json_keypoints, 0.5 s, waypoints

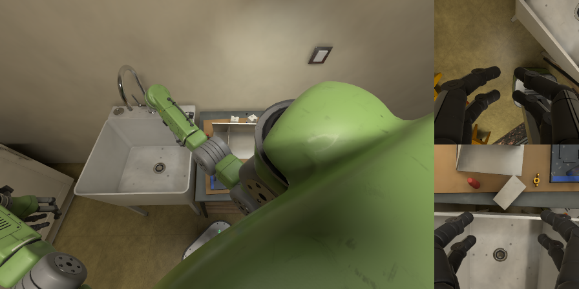R 529 -256 188, -19 -22 -96, -79 62 2, 88, tips 18 -51 147, 18 53 147, -18 53 147, -18 -53 147. L 554 325 222, 0 0 -100, 0 -100 0, 17, tips 18 17 146, 18 -16 146, -18 -16 147, -18 16 146. Base. Camera 87 -46 835, 39 -37 -84, -68 -73 0
{"right": {"points": [552.1, -230.5, 303.1, 571.8, -289.7, 187.2, 486.8, -223.2, 189.1], "thumb": [18.4, -51.3, 146.6], "index": [18.4, 52.7, 146.6], "middle": [-18.4, 52.7, 146.6], "ring": [-18.4, -53.1, 146.8]}, "left": {"points": [553.9, 325.0, 342.5, 553.9, 306.3, 222.5, 553.9, 343.2, 222.4], "thumb": [18.4, 16.8, 146.3], "index": [18.4, -16.0, 146.4], "middle": [-18.4, -16.4, 146.6], "ring": [-18.4, 16.1, 146.3]}, "base": [0.0, 0.0, 0.000]}

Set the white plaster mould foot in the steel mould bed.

{"right": {"points": [479.7, -282.7, 268.0, 489.0, -326.3, 148.8, 458.6, -247.2, 147.6], "thumb": [18.4, -39.5, 146.6], "index": [18.4, 39.3, 146.5], "middle": [-18.4, 39.3, 146.5], "ring": [-18.4, -39.4, 146.8]}, "left": {"points": [552.7, 323.1, 344.5, 552.6, 304.8, 224.4, 552.6, 341.8, 224.5], "thumb": [18.4, 16.3, 146.4], "index": [18.4, -16.4, 146.5], "middle": [-18.4, -16.4, 146.5], "ring": [-18.4, 16.5, 146.4]}, "base": [0.0, -0.2, 0.000]}
